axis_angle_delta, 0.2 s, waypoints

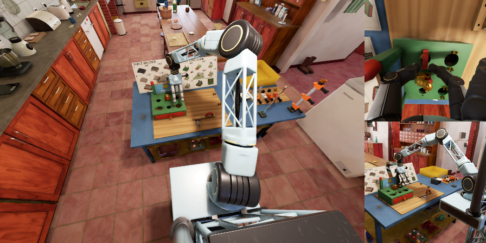R 801 137 158, -2 -1 -100, -100 -7 2, 16, tips 0 -21 176, 30 125 157, 0 18 179, -30 124 157. Base. Camera 12 194 860, 57 -8 -82, -14 -99 0

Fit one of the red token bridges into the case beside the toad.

position: 0.0 -0.2 0.0; gripper: 0.6; thumb: 0.0 0.6 0.0; index: 0.0 -0.1 0.0; middle: 0.0 -0.6 0.0; ring: 0.0 0.0 0.1
base: 0.0 0.0 0.0
